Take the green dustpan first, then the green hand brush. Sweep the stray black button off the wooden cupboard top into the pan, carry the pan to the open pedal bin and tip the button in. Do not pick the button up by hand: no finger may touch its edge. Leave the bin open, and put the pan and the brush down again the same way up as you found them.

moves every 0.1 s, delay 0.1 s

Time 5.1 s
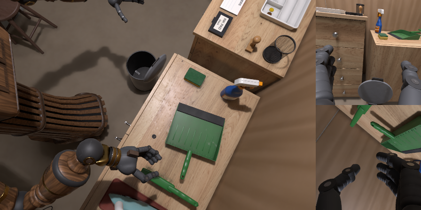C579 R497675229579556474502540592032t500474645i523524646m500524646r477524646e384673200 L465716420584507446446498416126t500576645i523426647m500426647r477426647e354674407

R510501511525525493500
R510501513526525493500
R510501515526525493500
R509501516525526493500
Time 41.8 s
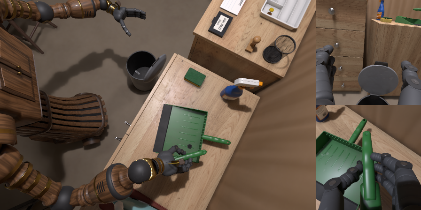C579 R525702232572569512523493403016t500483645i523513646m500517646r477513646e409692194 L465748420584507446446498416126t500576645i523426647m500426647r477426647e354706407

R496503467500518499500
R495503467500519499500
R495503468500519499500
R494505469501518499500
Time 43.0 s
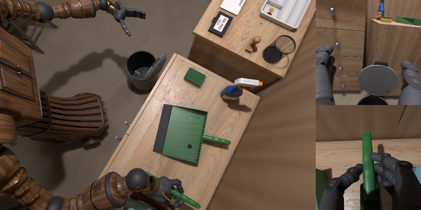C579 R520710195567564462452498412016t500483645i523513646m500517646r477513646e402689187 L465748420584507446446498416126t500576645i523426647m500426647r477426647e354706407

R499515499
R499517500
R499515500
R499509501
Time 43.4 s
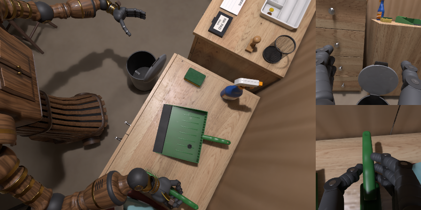C579 R519717194566564461450499414016t500483645i523513646m500517646r477513646e401692189 L465748420584507446446498416126t500576645i523426647m500426647r477426647e354706407

hold
R499501500
hold
Rt500520491i500492497m500483493r500492497
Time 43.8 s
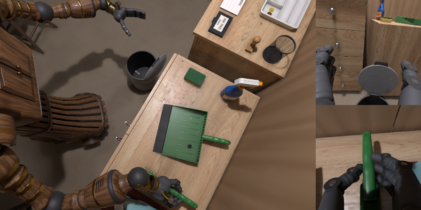C579 R519719194566564461450499413015t500483645i523513646m500517646r477513645e400693190 L465748420584507446446498416126t500576645i523426647m500426647r477426647e354705407

R500501500t500507497i500497499m500494498r500497499
Rt500499500i500501500m500501500r500501500
Rt500498500i500502500m500502500r500502500
Rt500497500i500504500m500503500r500503500
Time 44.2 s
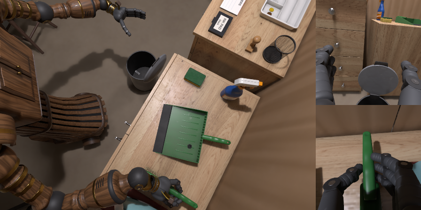C579 R519719194566564461450499413020t500481645i523514646m500519647r477515646e400693190 L465748420584507446446498416126t500576645i523426647m500426647r477426647e354706407

Rt500496500i500505500m500503500r500504500
Rt500494500i500508501m500505500r500507500
Rt500496500i500508501
Ri500507501
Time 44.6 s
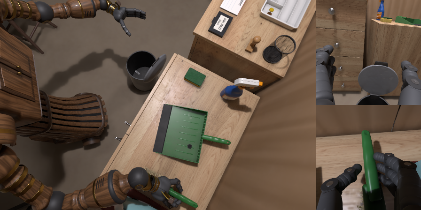C579 R519719194566564461450499413030t500476645i523521646m500524647r477521646e400693190 L465748420584507446446498416126t500576645i523426647m500426647r477426647e354706407

Ri500505501
Ri500501500
Ri500498500
Rr500500501
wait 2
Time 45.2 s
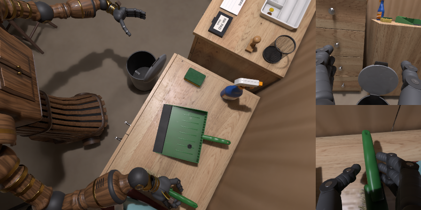C579 R519719194566564461450499413031t500476645i523523647m500525647r477523647e400693190 L465748420584507446446498416126t500576645i523426647m500426647r477426647e354706407

Rt500492500i500507500m500508500r500508500
hold
Rm500505500
Rm500502500
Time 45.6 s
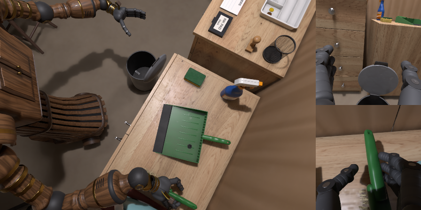C579 R519719194566564461450499413044t500470645i523529647m500532647r477529647e400693190 L465748420584507446446498416126t500576645i523426647m500426647r477426647e354706407

Rm500499500
hold
hold
Rm500499500
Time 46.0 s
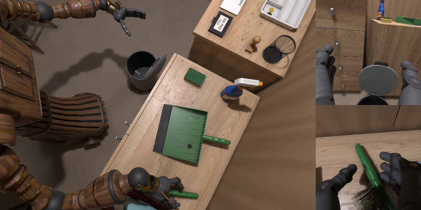C579 R519719194566564461450499413045t500468645i523530647m500531647r477531647e400693190 L465748420584507446446498416126t500576645i523426647m500426647r477426647e354706407

hold
hold
R499499500503497503500t500505500i500495500m500495500r500495500
R498498500505494506500
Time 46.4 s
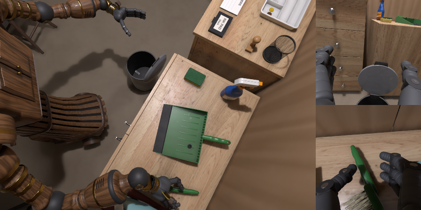C579 R519719194566565462450499413045t500468645i523530647m500531647r477530647e400693190 L465748420584507446446498416126t500576645i523426647m500426647r477426647e354706407

R498497500506491509500t500504499i500498499m500498499r500498499
R498496501508489510500t500512497i500494499m500494499r500494499
R498495501509488511500t500502500i500499500m500498500r500498500
R498495501509488511500
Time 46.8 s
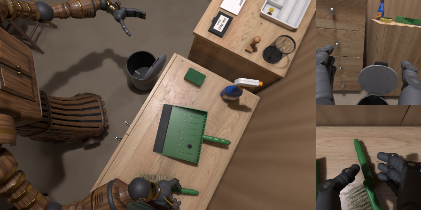C579 R519718195561576478463502407031t500476644i523524646m500525646r477525646e402685183 L465748420584507446446498416126t500576645i523426647m500426647r477426647e354706407

R498496500509488511500
R498496500509488512500
R499496501508488511500
R499497501508489510500t500499500
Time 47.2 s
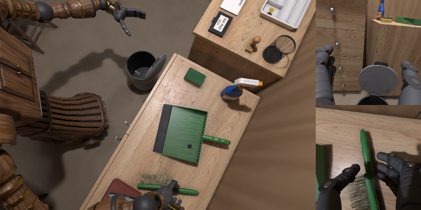C579 R518717196549587498479510403033t500474645i523525647m500525647r477525647e405677178 L465748420584507446446498416126t500576645i523426647m500426647r477426647e354706407

R499498501507491509500
R499497500506492508500
R499498500505493507500
R499498501504494505500
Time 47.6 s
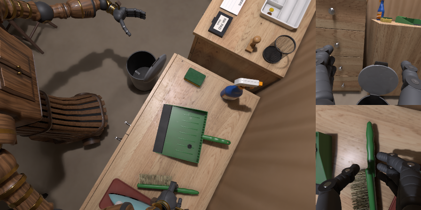C579 R517716196535593515492518402033t500474645i523525647m500525647r477525647e412675181 L465748420584507446446498416126t500576645i523426647m500426647r477426647e354706407

R499499501503496503500
hold
hold
R500509500
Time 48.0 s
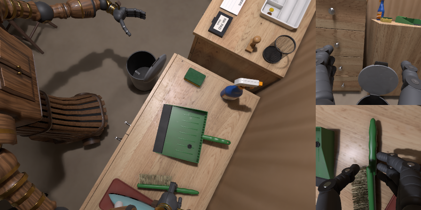C579 R517716196532593518495521402033t500474645i523525647m500525647r477525647e413675181 L465748420584507446446498416126t500576645i523426647m500426647r477426647e354706407

R500519500
R500523501
R500522500
R499520500
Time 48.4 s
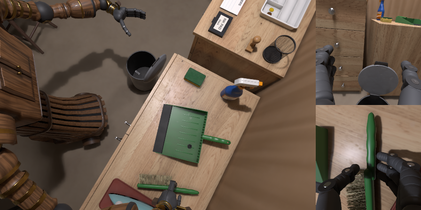C579 R517725197532593518495521402033t500473645i523525647m500525647r477525647e413679184 L465748420584507446446498416126t500576645i523426647m500426647r477426647e354706407

R499516500
R500509500
Rr500502501
R500505501
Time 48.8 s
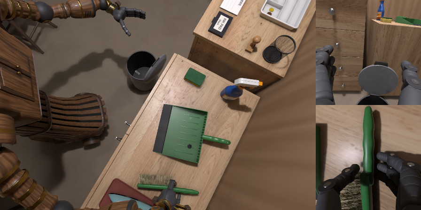C579 R517728196532593518495520402033t500473645i523525647m500525647r477522645e413681185 L465748420584507446446498416126t500576645i523426647m500426647r477426647e354705407

Rr500504502
Rt500505500i500496500m500496500r500500502
Rt500506500i500495500m500495500r500498502
Ri500495500m500495500
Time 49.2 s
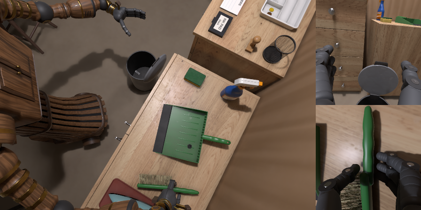C579 R517728196532593517495520402030t500475645i523523647m500523647r477522645e413681185 L465748420584507446446498416126t500576645i523426647m500426647r477426647e354705407

Rt500506500i500495500m500495500r500497501
Rt500501500i500495500m500495500r500497501
Ri500495500m500495500
Ri500500499m500500499r500498502
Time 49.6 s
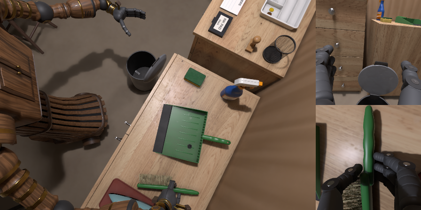C579 R517728196532593517495520402021t500479645i523518647m500517647r477517645e413681185 L465748420584507446446498416126t500576645i523426647m500426647r477426647e354706407

Ri500501500m500501500r500498502
Rr500501501
Rt500513495i500493498m500494498r500498499
Rt500523490i500487496m500487496r500492497
Rt500530485i500483494m500483494r500486495
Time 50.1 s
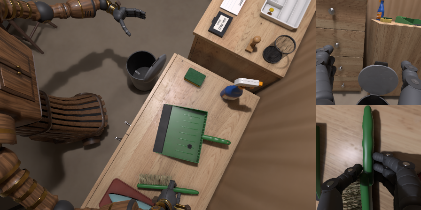C579 R517728196532593518495520402019t500480645i523517646m500517646r477516645e413681185 L465748420584507446446498416126t500576645i523426647m500426647r477426647e354706407

hold
Rt500527486
hold
hold
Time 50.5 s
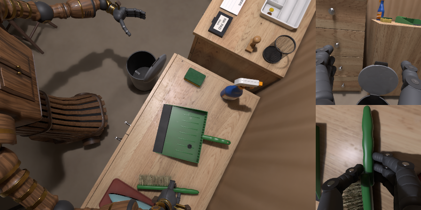C579 R517728196532593518495520402016t500482644i523517647m500516646r477516645e413681185 L465748420584507446446498416126t500576645i523426647m500426647r477426647e354706407

R499491501
R499478501
R500466500
R500463500499500500500t500525488i500483493m500483493r500484494
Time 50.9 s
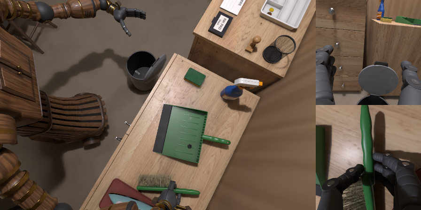C579 R517721197532593518495521402016t500483643i523517647m500517647r477517646e413677183 L466748420584507446446498416126t500576645i523426647m500426647r477426647e354706407

R500470500496501501500
R500482500492501502500
R500493501488501503500
R501498501484502503500
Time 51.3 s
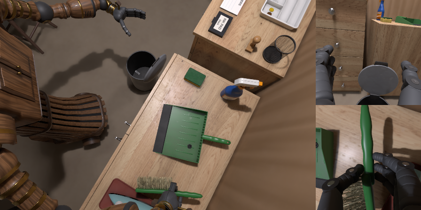C579 R517712196530595507493509401016t500483643i523517646m500517647r477517646e416677184 L465748420584507446446498416126t500576645i523426647m500426647r477426647e354706407

R500501502482502503500
R499502502482502504500
R498502502482503504500
R497502502482503504500
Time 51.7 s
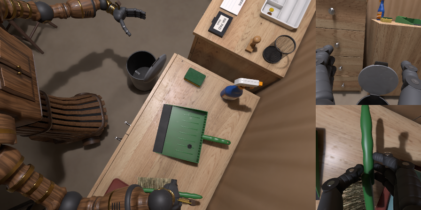C579 R517713196526595480490482402016t500483644i523517646m500517647r477516646e421685195 L465748420584507446446498416126t500576645i523426647m500426647r477426647e354706407

R496502502481503504500
R495502503481503504500
R494501504482503504500
R493500504482503504500
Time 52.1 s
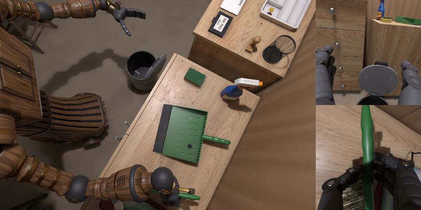C579 R515714197521588457488459410016t500483644i523517646m500516647r477516646e423691205 L465748420584507446446498416126t500576645i523426647m500426647r477426647e354706407

R492499504481503504500
R492498504481503504500
R491497505481504504500
R491497506482504504500t500524488m500483492r500484493
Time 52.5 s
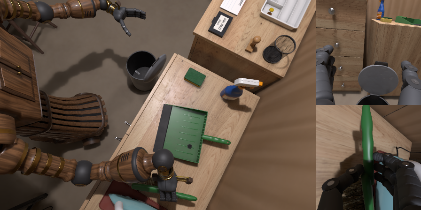C579 R511713198513572431486433427016t500482644i523517646m500516647r477516646e424699222 L465748420584507446446498416126t500576645i523426647m500426647r477426647e354706407

R491498507482503504500
R490500506482503504500
R489501506482503504500
R488500507482503505500
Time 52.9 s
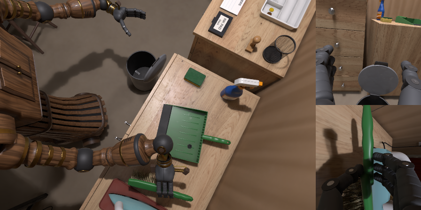C579 R507713200506551414487415448016t500482644i523516646m500516646r477515646e421703233 L465748420584507446446498416126t500576645i523426647m500426647r477426647e354706407

R489500507483502504500
R490500507485502504500
R491500506487502504500
R492499505489501503500
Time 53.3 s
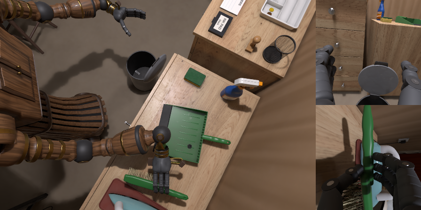C579 R503713203501533405490406467016t500482644i523516646m500516646r477515645e419705240 L465748420584507446446498416126t500576645i523426647m500426647r477426647e354706407

R493500504491501502500
R494500504492501502500
hold
R499499500499500501500
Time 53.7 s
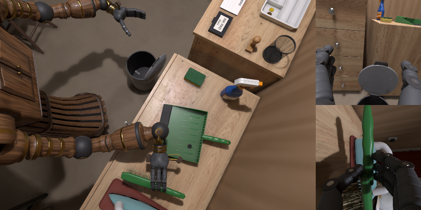C579 R500713204499520402493402480016t500482644i523516646m500516646r477515645e417707243 L465748420584507446446498416126t500576645i523426647m500426647r477426647e354706407

hold
hold
R498504502497500502500
R497510503494500502500
R497513504494501502500
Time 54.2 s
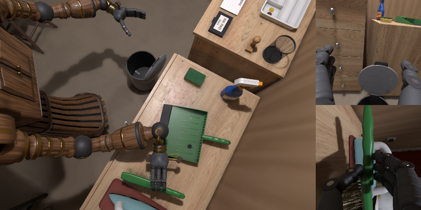C579 R499714205499516401494402484016t500482644i523516646m500516646r477515645e416708245 L465748420584507446446498416126t500576645i523426647m500426647r477426647e354706407

R497512503495501502500t500525489
R498510502
R499509500
hold
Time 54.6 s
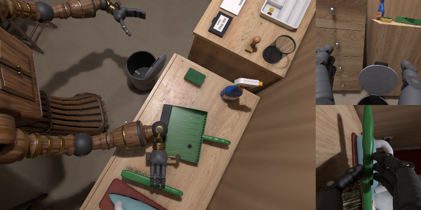C579 R499719206498510401495401490016t500481644i523516646m500515646r477514645e416707246 L465748420584507446446498416126t500576645i523426647m500426647r477426647e354706407

R499501500
hold
hold
R499501500500500500500t500513495i500491497m500492497r500493497
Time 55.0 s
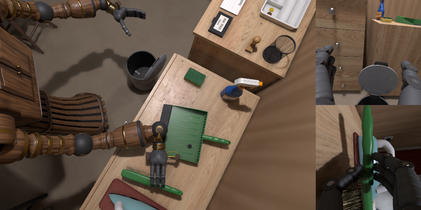C579 R499720206498510401495401490017t500481644i523516646m500516646r477515645e416707246 L465748420584507446446498416126t500576645i523426647m500426647r477426647e354705407

Rt500499500i500499500m500499500r500499500
Rt500498500i500501500m500501500r500501500
Rt500497500i500502500m500502500r500502500
Rt500497500i500503500m500503500r500503500
Rt500495500i500506499m500507499r500506500
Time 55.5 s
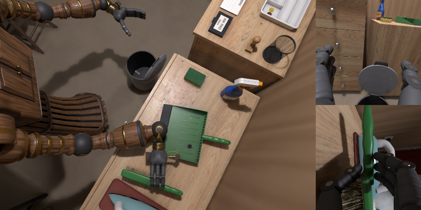C579 R499720206498510401495401490022t500479644i523519647m500518647r477517646e416708246 L465748420584507446446498416126t500576645i523426647m500426647r477426647e354706407

Ri500507500m500506500r500507501
Ri500505500
Ri500502500
hold
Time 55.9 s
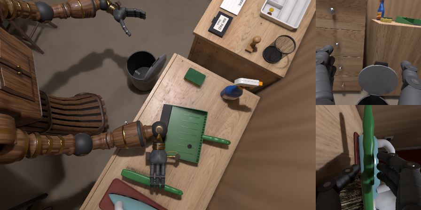C579 R498720206498511401496401490032t500474644i523525647m500524646r477524647e416708246 L465748420584507446446498416126t500576645i523426647m500426647r477426647e354706407

Rt500499501
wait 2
R503499505
R507499510
R508498514
R508497515
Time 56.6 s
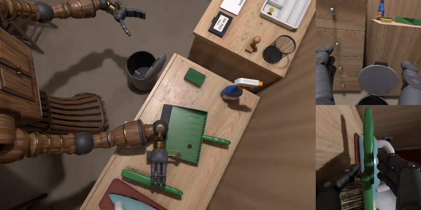C579 R500720208498510401496401490033t500473645i523525646m500524647r477525647e419706249 L465748420584507446446498416126t500576645i523426647m500426647r477426647e354706407

R506494513
R505490510
R503484508
R502477506
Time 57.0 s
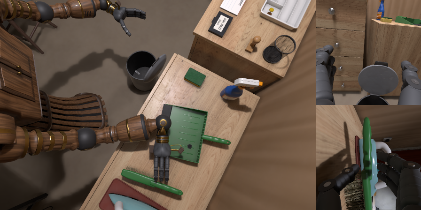C579 R503717214498511401496401490033t500473645i523525646m500524647r477525647e421704253 L465748420584507446446498416126t500576645i523426647m500426647r477426647e354706407

R502472505
R502472504500499501500
R503481502501494504500
R505492500503488508500
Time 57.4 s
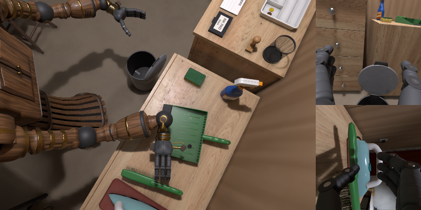C579 R504705216500511401497401489033t500473645i523525646m500525647r477525647e420705254 L465748420584507446446498416126t500576645i523426647m500426647r477426647e354705407

R508497499504484511500
R511498499505481512500
R515498500505478514500
R518498500505475515500
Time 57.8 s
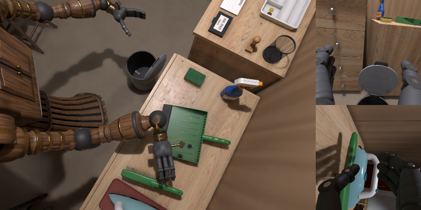C579 R508704216519518403514402484033t500473645i523525646m500525647r477525647e415708251 L465748420584507446446498416126t500576645i523426647m500426647r477426647e354706407

R520499501505474515500
R520500503504474515500
R521500504504474515500
R522500504504473514500
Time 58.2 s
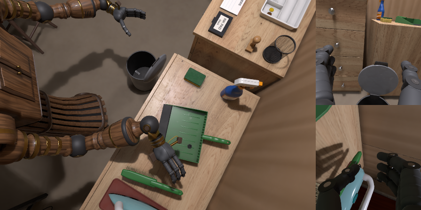C579 R518705217550534421545411490033t500473645i523525646m500525647r477525647e410710241 L465748420584507446445498416126t500576645i523426647m500426647r477426647e354706407

R522501505504472514500
R520502506503472514500
R519501507503473514500
R518501507503473514500
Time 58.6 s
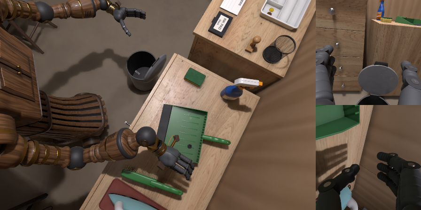C579 R527705220567548444561421506033t500473645i523525646m500525647r477525647e411708230 L465748420584507446445498416126t500576645i523426647m500426647r477426647e354706407

R517500507503472513500
R515501507503472513500
R512500506504472513500
R510500505504472513500
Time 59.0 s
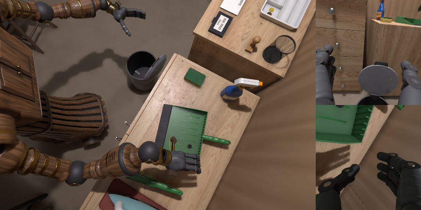C579 R535706225573566480568435535033t500473645i523525646m500525647r477525647e417699213 L465748420584507446446498416126t500576645i523426647m500426647r477426647e354706407

R507500504504472512500
R504501503505471511500
R501501502505471510500
R499501501505472510500
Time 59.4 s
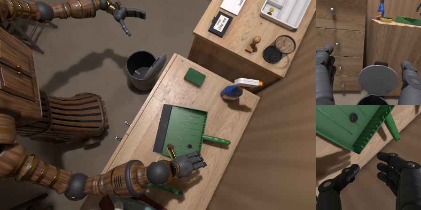C579 R538707228562577513558444559033t500473645i523525646m500525647r477525647e423690204 L465748420584507446446498416126t500576645i523426647m500426647r477426647e354706407

R496501500506474509500
R494501499506475507500
R492501498505478505500
R492502498505480504500
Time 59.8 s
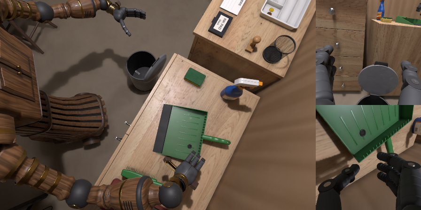C579 R536707229544581538541444572033t500473645i523525646m500525647r477525647e428684202 L465748420584507446446498416126t500576645i523426647m500426647r477426647e354706407

R492502498505483504500
R492501498505486503500
R493501499504488502500
R494500499503491501500
